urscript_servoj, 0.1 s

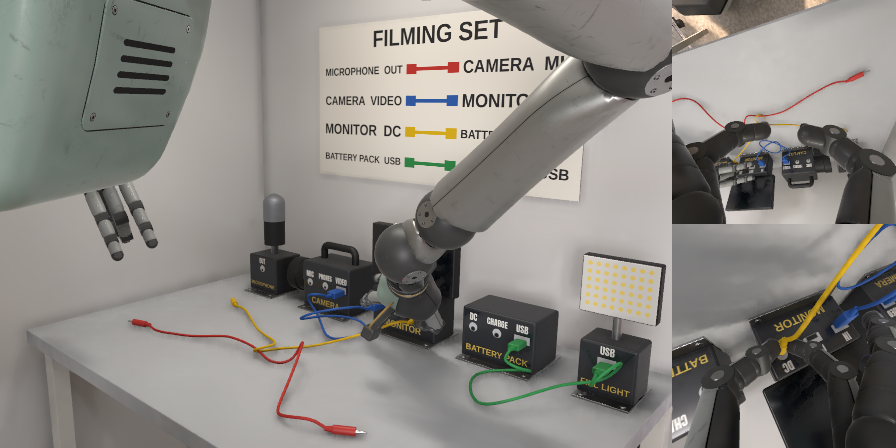R joints 76 44 -123 96 -1 -45 55, 664 -239 56, 77 1 -64, 32 86 40, 3, tips 0 -12 144, 23 80 144, 0 9 146, -23 87 142. L joints 98 47 -107 113 -64 -3 14, 524 173 195, 17 -19 -97, 77 63 1, 23, tips 0 21 129, 23 -102 129, 0 -19 130, -23 -102 129. Torso joints 862. Base. Camera -280 -318 395, 96 21 -20, 21 -98 0
servoj([1.3272, 0.7758, -2.1386, 1.6693, -0.0249, -0.7889, 0.9546]) # right
rq_move(248) # right
set_thumb([0.000, -0.012, 0.144]) # right
set_index([0.023, 0.080, 0.144]) # right
set_middle([0.000, 0.009, 0.146]) # right
set_ring([-0.023, 0.087, 0.142]) # right
servoj([1.7130, 0.8270, -1.8608, 1.9753, -1.1105, -0.0594, 0.2448]) # left
rq_move(208) # left
set_thumb([0.000, 0.021, 0.129]) # left
set_index([0.023, -0.102, 0.129]) # left
set_middle([0.000, -0.019, 0.130]) # left
set_ring([-0.023, -0.102, 0.129]) # left
set_torso([0.862])
set_base([0.000, 0.000, 0.0000])

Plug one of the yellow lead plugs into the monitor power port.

servoj([1.3262, 0.7742, -2.1327, 1.6469, -0.0300, -0.7686, 0.9557]) # right
rq_move(255) # right
set_thumb([0.000, 0.013, 0.130]) # right
set_index([0.023, 0.079, 0.145]) # right
set_middle([0.000, -0.028, 0.122]) # right
set_ring([-0.023, 0.090, 0.139]) # right
servoj([1.7124, 0.8250, -1.8610, 1.9723, -1.1103, -0.0585, 0.2439]) # left
set_middle([0.000, -0.019, 0.131]) # left
set_base([0.000, 0.000, 0.0005])
